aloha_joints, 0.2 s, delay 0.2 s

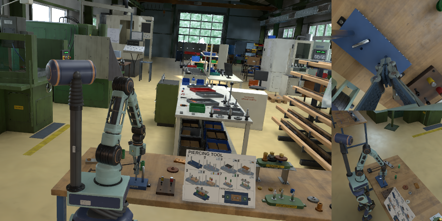R joints 16 14 -4 137 1 29 -79, 334 -111 85, 1 -1 -100, 85 -53 1, 0. Torso joints 399. Base. Camera -1385 -309 906, 97 3 -23, 4 -100 8
[0.273, 0.253, -0.076, 2.384, 0.025, 0.498, -1.380, 0.00, 0.399, 0.000, 0.000, 0.000]

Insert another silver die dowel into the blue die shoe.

[0.278, 0.303, -0.071, 2.389, 0.032, 0.449, -1.386, 0.00, 0.398, 0.000, 0.000, 0.000]
